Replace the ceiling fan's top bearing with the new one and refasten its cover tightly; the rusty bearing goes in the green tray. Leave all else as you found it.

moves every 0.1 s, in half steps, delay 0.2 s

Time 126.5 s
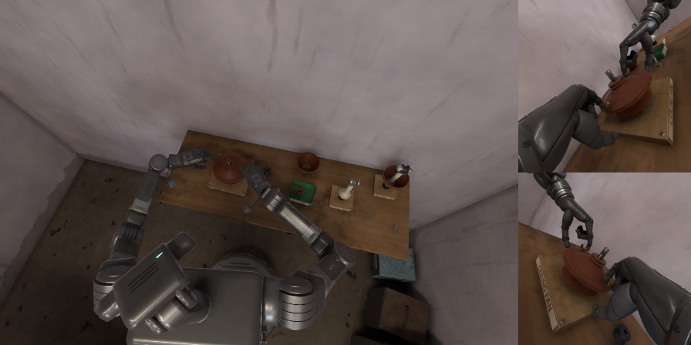C565 R481773368472586543453448572034t515514624i515581626m506544574r490540566l479539560e564747276 L441773383548586519420552469032t515485624i514419626m506457574r490460566l479461559e377749296

R514498509i499501499 L512498483
R518498506i499500500 L510498481i501499500
R519498502i499499500 L505498478i501501500
R518498498i499498500 L501498479
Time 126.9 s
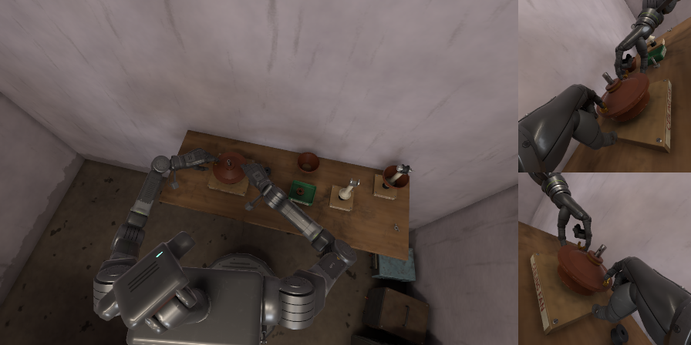C565 R483773371472586543453448572034t515514624i515583625m506544574r490540566l479539560e564745278 L443773381548586519420552469033t515486624i514417625m506457574r490460566l479461559e378749295

R517498494i499497500 L497500480i502503500e483500488
R515498492 L494500483e483500490
R514498489i499496501 L490500484i501505501e485500489
R509498486i500495501 L487498487
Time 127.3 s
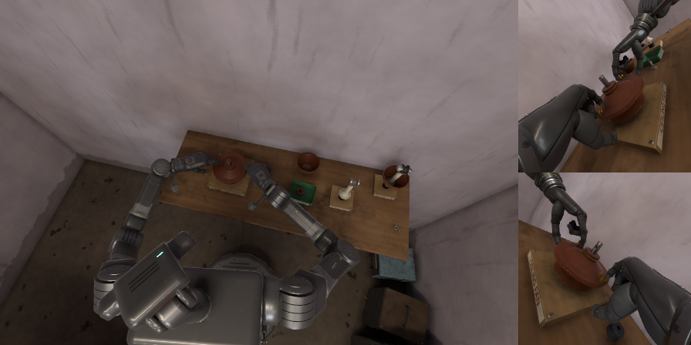C565 R486773371472586543453448572035t515514624i515583625m506544574r490540566l479539560e566744277 L443773378548586519420551469034t515486624i515417625m506457574r490460566l479461559e376750292

R506498482i500494500 L484498492i500506500
R502500481i501493500 L483498496i500506500
R497500480 L482498500i500506500
R493500481i501494500 L482498504
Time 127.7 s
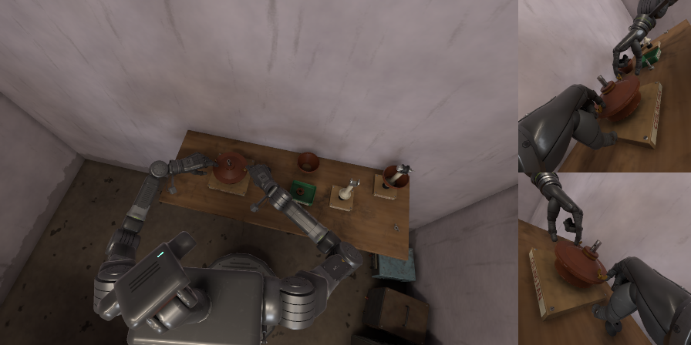C565 R488773369472586543453448572034t515514624i514582626m506544574r490540566l479539560e568743276 L441773376548586518420551469033t515486624i516419626m506457574r490460566l479461559e373750290

R490498482 L483498508i500505499
R486498485i502496499 L486496511
R483496488 L489496515i499503499
R480496492i502499500 L494496518
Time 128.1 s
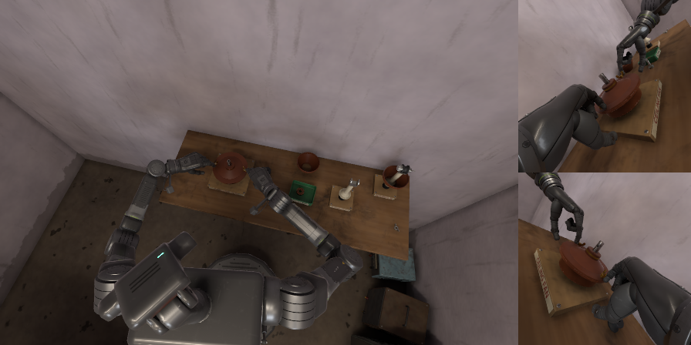C565 R487773366472586543454448572032t515514624i514577626m506544574r490540566l479539560e568745273 L439773377548586518420551469031t515486624i516423625m506457574r490460566l479461559e373750290

R480496494 L496496517i498499500
R479496499i501502501 L500496518
R480498503i501503500 L504496518i498497500
R483498508i500505500 L511498514i499496501
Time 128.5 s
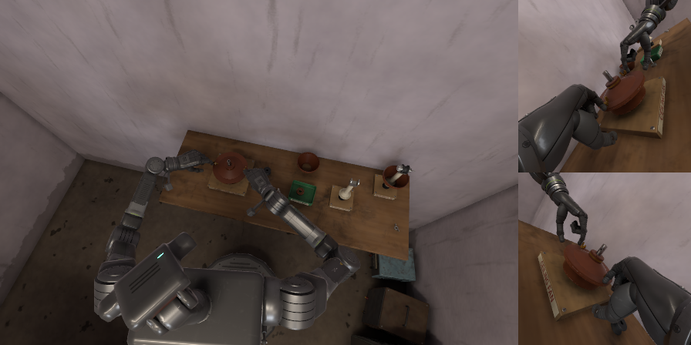C565 R484773365472586543454448572030t515514624i516574625m506544574r490540566l479539560e567746273 L437773380548586518420551469029t515486624i515425625m506457574r490460566l479461559e373749293

R488500511i500506500 L513498511i499495501
R493498512i499507501 L516498507i499494501
R497498513 L517500504i499493500
R502498516i499507501 L518500500i500493500
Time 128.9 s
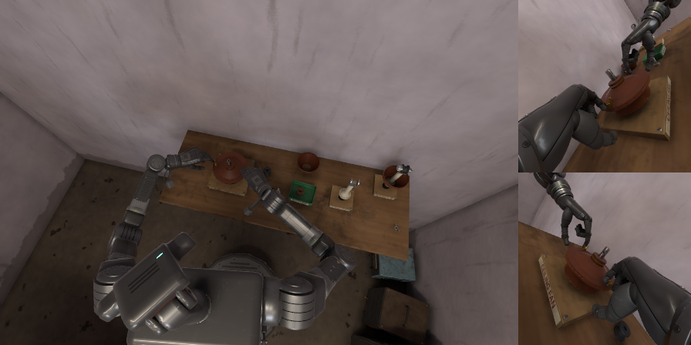C565 R481773366472586543453448572030t515514624i516575625m506544574r490540566l479539560e564747275 L439773383548586519420551469029t515485624i515425625m506457574r490460566l479461559e375748295

R506500517i499507500 L519500495i500493500
R510502516 L518500490
R513502513 L517500486
R515500513 L514500482i501496500
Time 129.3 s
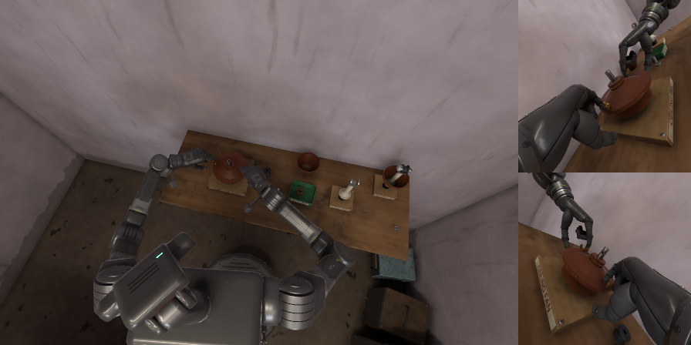C565 R481773369471586543453448572033t515514624i515580626m506544574r490540566l479539560e564747277 L441773383548586519420551469032t515485624i514421625m506457574r490460566l479461559e377748296

R518498508 L511498479
R521498503i499500500 L507496478i502499500
R520498499 L503496477i502501500
R519498495i499498500 L499498478i501503500
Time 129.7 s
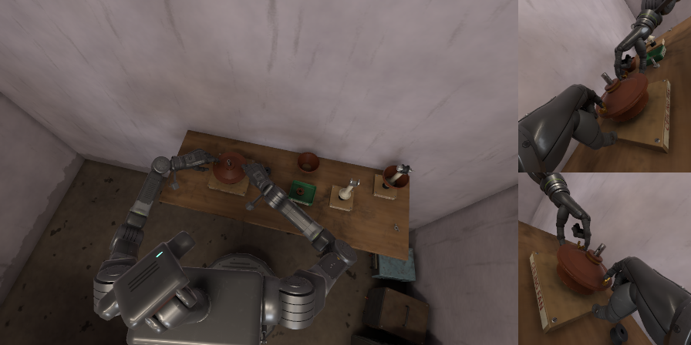C565 R483773371472586543453448572035t515514624i515584626m506544574r490540566l479539560e565745278 L443773381548586519420552469034t515485624i514416625m506457574r490460566l479461559e377749294

R517498492i499496500 L493502481i501504500
R514498489 L490500484i501505500
R511498485i500494499 L485500489i501506500
R506498482 L484500492i500507500
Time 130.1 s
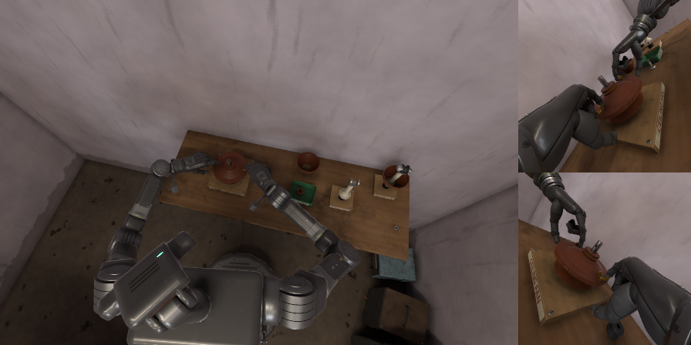C565 R486773370472586543453448572035t515514624i515584626m506544574r490540566l479539560e567744277 L443773377548586519420551469034t515486624i515416625m506457574r490460566l479461559e375750292

R504498481i500494499 L483498496i500507500
R498498482i500494500 L484498500i500507500
R494498483i501494500 L483496506
R490498482 L484496510
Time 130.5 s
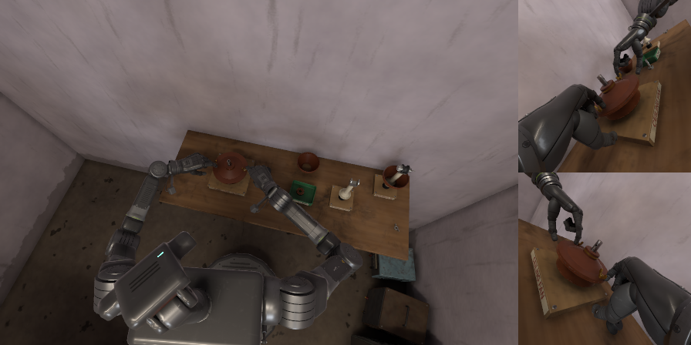C565 R488773368472586543453449572034t515514624i514581625m506544574r490540566l479539560e568744275 L441773376548586518420551469033t515486624i516419625m506457574r490460566l479461559e373750290

R486498483 L487496513
R483496488i502497501 L489496515i499503499
R482496492 L493496516
R480496494i502500501e491502506 L496496517
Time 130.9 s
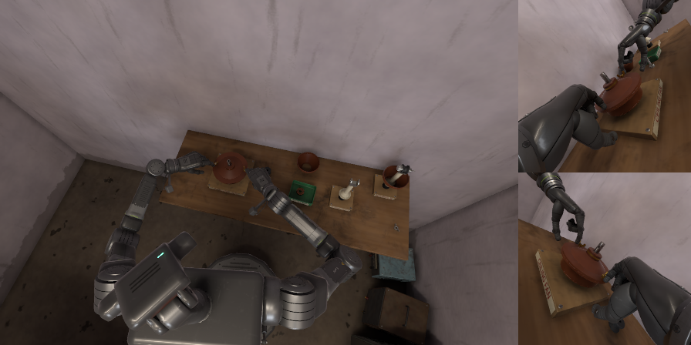C565 R486773365472586543454448572032t515514624i514577625m506544574r490540566l479539560e568745273 L438773378548586518420551469031t515486624i516423626m506457574r490460566l479461559e373750291

R479498497 L500496518i498499500
R480498501i501503500 L504496518i498497500
R483500506i501504500 L510496514i498496501
R488498511i500505500 L513498511i499494501
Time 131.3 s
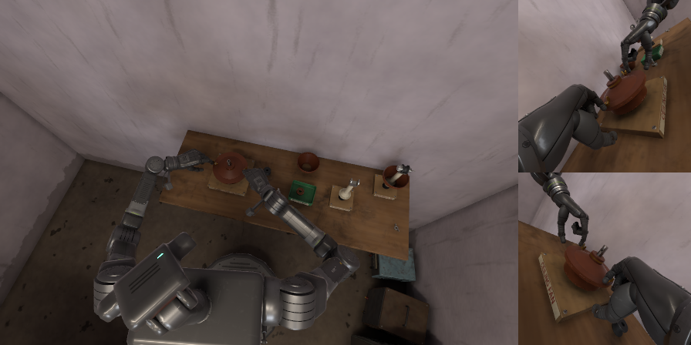C565 R483773365472586543454448572030t515514624i516574626m506544574r490540566l479539560e566746273 L437773381548586518420551469029t515485624i515426625m506457574r490460566l479461559e374748293

R493498514i500506500 L516498508
R497498515i500507500 L517500504i499493500
R502498516i499508500 L518500500i499492500
R506500515i499508500 L519500495
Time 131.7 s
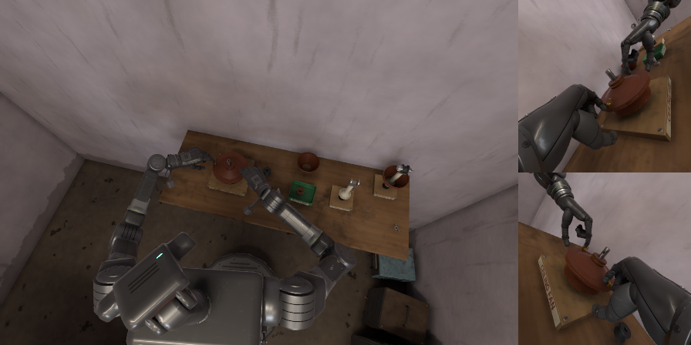C565 R481773367472586543453448572030t515514624i516575625m506544574r490540566l479539560e564747275 L439773383548586519420551469029t515485624i515425625m506457574r490460566l479461559e376748295

R510502514i499507500 L518500490i500494500
R513502513 L517500486
R517500510 L514498482i501496500
R518498508i498502500 L511496479
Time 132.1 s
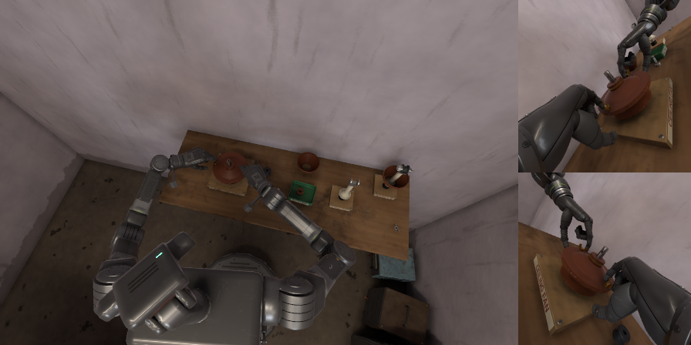C565 R482773369471586543453448572033t515514624i516581625m506544574r490540566l479539560e564746277 L442773382548586519420552469032t515485624i514420625m506457574r490460566l479461559e377748296

R519498502i498500500 L505496478i502499500
R518498498i498498500 L501496477i502501501
R517498494i499497500 L497500478i502503501
R517498492i499496500 L493500481i501504500
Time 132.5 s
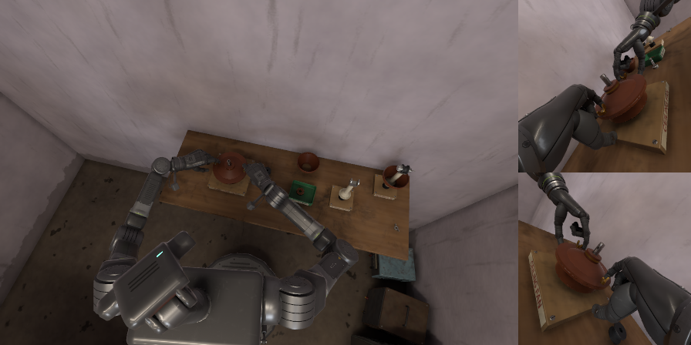C565 R484774371472586543453449572035t515514624i515585625m506544574r490540566l479539560e565744278 L444773380548586519420551469034t515486624i514415625m506457574r490460566l479461559e376750293

R514496489i499495500 L490500486i501506500
R509496486i500494500 L488498491i501507500
R504498483i501493500 L484498493i501507500
R500500484i501493500 L483498496i500508500
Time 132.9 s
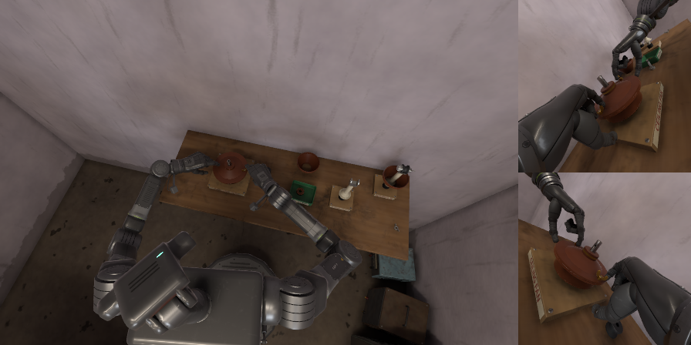C565 R487773370472586543453448572035t515514624i514584625m506544574r490540566l479539560e568743277 L443773377548586519420551469034t515486624i515416626m506457574r490460566l479461559e375750291

R498500482i501493500 L482498500
R496500482i501492500 L484498502i500507499
R493500481i502492500 L483498506i500507499
R490500484i502492500 L485498506
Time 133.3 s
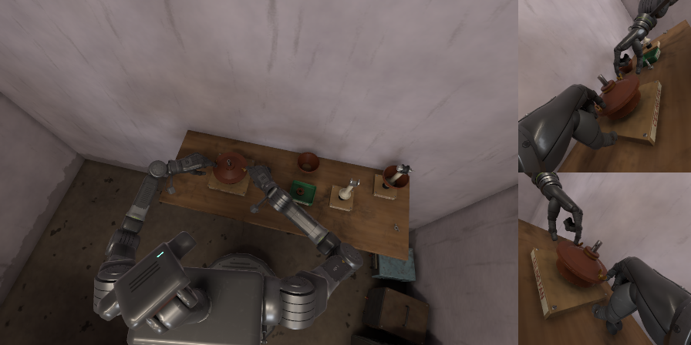C565 R488773368472586543454448572034t515514624i514582625m506544574r490540566l479539560e568744275 L440773376548586518420551469033t515486624i516419626m506457574r490460566l479461559e373750290

Ri502492500
Ri503491500 Li498506499
hold
Ri503490500
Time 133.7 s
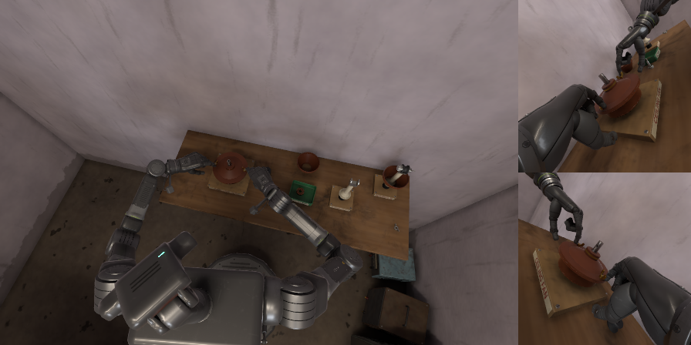C565 R487773367472586543454448572034t515514624i513582625m506544574r490540566l479539560e568745273 L439773377548586518420551470032t515486624i517420625m506457574r490460566l479461559e373750290

Ri503490499
R492500492 Li498507500
R495494497490498494500i504490499 L498490500496498511500
R501486504480498486500t500501500i503493500 L505482497490498527500t500499500i499506500
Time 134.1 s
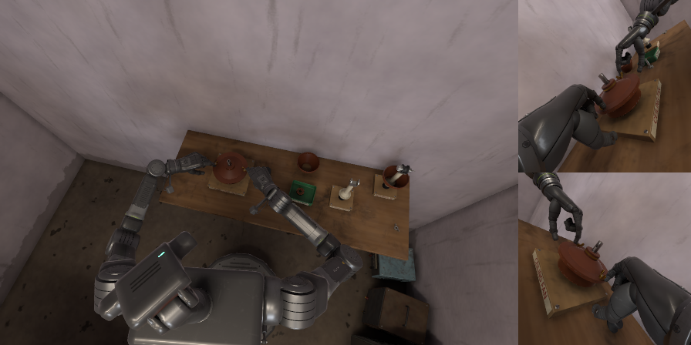C565 R487773367472586544454448572033t515514624i514580625m506544574r490540566l479539560e568745273 L439773377548586518420551470032t515486624i516420625m506457574r490460566l479461559e373750290

R502476508473496480500t500503500i501495500 L509472496486494538500t500497500i500504500
R497470507470494478500t501508500i500494500m500500498r500501498l500500498 L510464498484492539500t501491499i501507499m500500498r500499498l500500498
R495464505471494480500t501511499i500493499m500500497r500500497l500500497 L510460500484488537500t501488499i501509499m500500497r500500497l501500497
R495462505471492480500t500500501i499501500m500500501r500500501l500500501 L510462500484482535500t499500500i499500500m500500501r500500501l500500501
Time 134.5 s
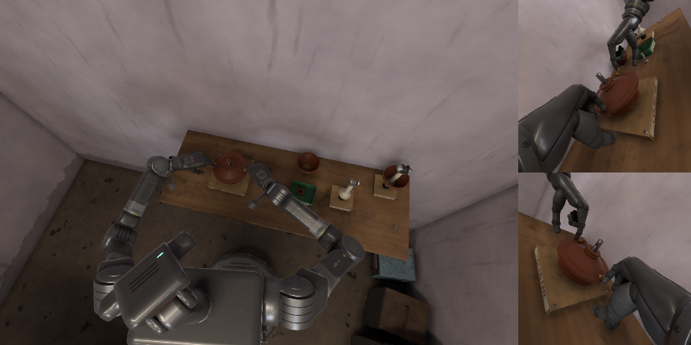C565 R488771368480593532449462577028t515516624i516574625m506544574r490540566l479539559e569739280 L440770376532594513413535466028t515484624i515425625m506457574r490460566l479461559e371746294

R495470505473486480500t499498500i499504500m500500502l500500502 L512470499485474530500t499503501i499496501r500500502l500500502
R492480508475480481500t499499501i499503501 L513480503487468524500t500502501i500498501
R488488509480474484500t500501500 L514490505490464517500
R486490510485470487500t500502500 L514494507493460512500t500497500i500503500
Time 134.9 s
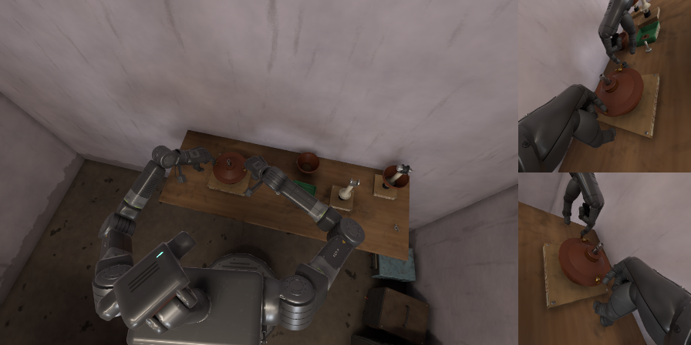C565 R488765368491599513441484579024t515520624i515573625m507544574r490540566l479539560e568729293 L441765376510599505413511452023t515480624i515426626m507457574r490460566l479461559e371740302

R485492508489466490500t500504499i500497499 L514494507496458507500
R487494507494466493500t501508499i501492499m500500498r500500498l500500498 L512496507497456505500t500497500i500503500
R487496507497464495500t500503500i500497500m499500500r499500500l501500500 L510498508497456503500
R488498509497464497500t500502500i500497500r500500499 L512498509497456503500t500498500i500503500
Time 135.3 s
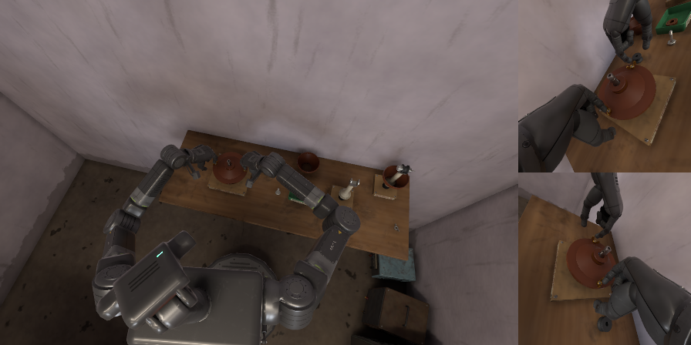C565 R485764370497600502425497566020t515523624i515571625m507544574r490540566l479539560e564723301 L443764378502600502428503431019t515477625i515429626m507457574r490460566l478461560e375739305

R486498510498464499500t500498500i500501500m500500501r500500501l500500501 L513496511498458500500t500496499i500505499
R485498508500464498500t500501500i500498500 L511496512500458500500t500498500i500503500
R487502507500464500500t500505499i500494499m500500498r500500499l500500498 L509504510500456500500t500497499i500504499
R489510505500464500500t500502500i500498500m500500501r500501500l501500500 L510512508500456502500t499500500i500501500
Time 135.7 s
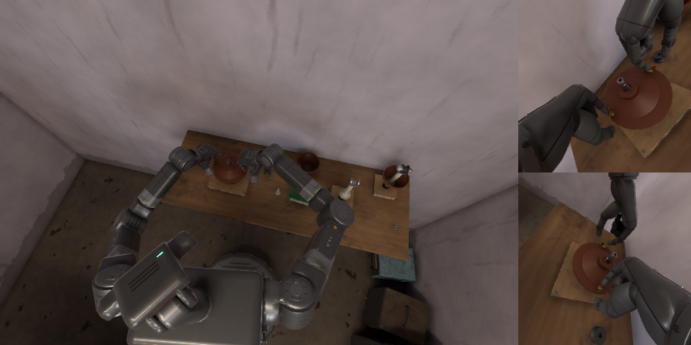C565 R483764372499600500412499547016t515525624i515569625m506544574r490540566l479539560e559721306 L445764380500600500450501413013t515474624i515433625m507457574r490460566l478461560e380741306

R491516506500464500500m500500501r500500501 L509516504499456502500t500499500i500502500
R495518503502462500500t500503499i500497499m500500499r500500499l500500499e470496520 L509516502500456500500t500495499i500505499m500500498r500500499l500500499
R497514505502462500500t500501500i500498500m500500501r500499500l500500501 L507514503500456500500t500497500i500503500m499500500r500501500l501500500
R497512503500464500500t500502501i500498501m500500501r500500501l500500501 L506512501500458500500i500502500r500501500
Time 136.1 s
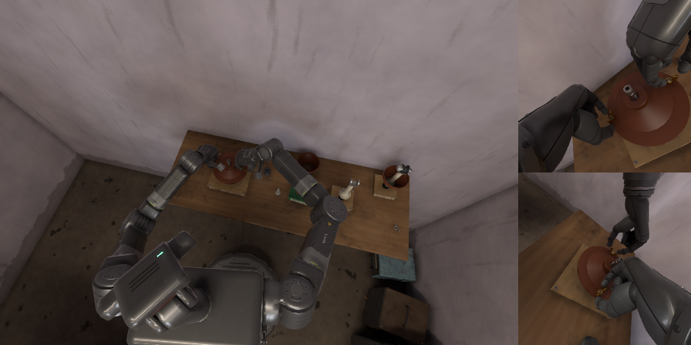C565 R481766373500600500403500525012t515528624i516566625m506543574r490540566l479539559e554721309 L447766382500600500477500403011t515472624i515436625m507457574r490460566l478461560e386743306

R497504503500486500500i500499501r500500501l500500501 L504506501500480502500t500502501i500499501m500500501r500500501
R498502500500510500500t500503500i500497500 L502502500500510500500t500500501
R500500498502534500500i500497499 L500500500500536500500t500496499i500505499m500500499r500499499
R501500496500548500500t500507498i500493498m500500498r500500498l500500498 L497498497500550500500t500498500i500502500m500499500r499500500
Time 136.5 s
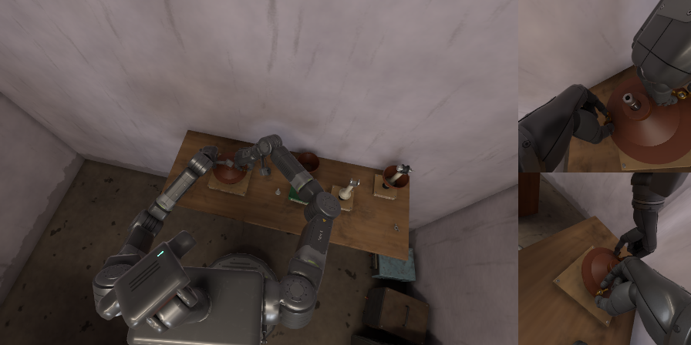C565 R480769374499600500400499509008t515530624i516563625m506543574r490540566l479539560e549720312 L448769382500600500497500400008t515470624i516437626m506457574r490460566l479461559e393746306

R499498496500558500500t500509498i501491498m500500497r500500497l501500497 L497498497500560500500t500497499i500503499r499500500
R500498498500564500500t501507498i501494498m500500497r500500497 L499498496500566500500t500494499i501506498m500500499r500500499l500500499
R500498498500568500500t502505499i501495499m500500497r500500497l501501497 L500498498500570498500t500499500i500501499m500501500r501500500l500501500
R501498498500570500500t504507498i501494498m500500497r500500497 L500496498501572498500i501503499
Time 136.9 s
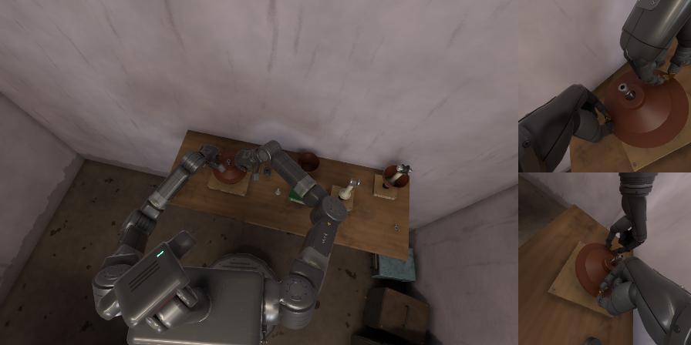C565 R480769374500600500408500539003t513533624i516559625m506543572r490540564l479539558e554721309 L448769382499600500465499406005t516468624i515438626m506456574r490460566l479461560e387744306

R501498498500570500500t504508498i500493498m500500497r500500497l500500498 L500498498500572498500t498495498i501508498m500500499r500500499l500500499
R501498498500570500500i500492498m500500497r500500497l500500498 L501498498500572500500t497491497i502513497m500500497r500500497l501500497
R502498500500570500500m500500497l500500498 L503498497500574500500m500500497
R504498499500570500500t509509499m500500497r500501497l500501498 L505498495500574500500m500500497r500500497l501499497
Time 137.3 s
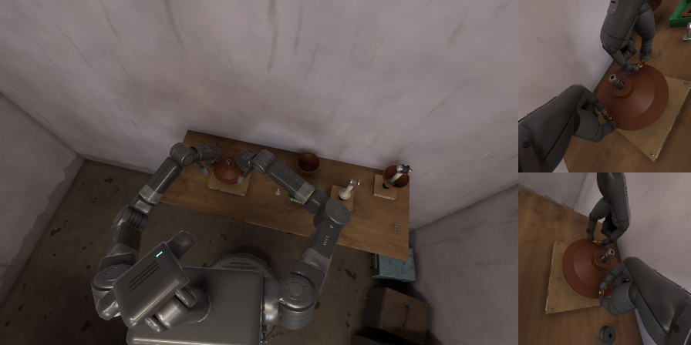C565 R480769374500600500433500575002t508533623i517558625m506544568r490540560l479540555e557723306 L447769383500600500427500432005t521467624i515437626m506457573r490460565l479461559e381739308

R504498499500570500500m500500497l500501498e470518505 L505498495500572500500m500500497r500500497l501500497
R504498499502568500500 L503496495500570500500
R504498499501562498500t509510498i501492497m500501498r499501499l500501499 L503496495500564500500t495492498m500500497r500500497l500500498
R504498499500558498500 L504498493498560500500
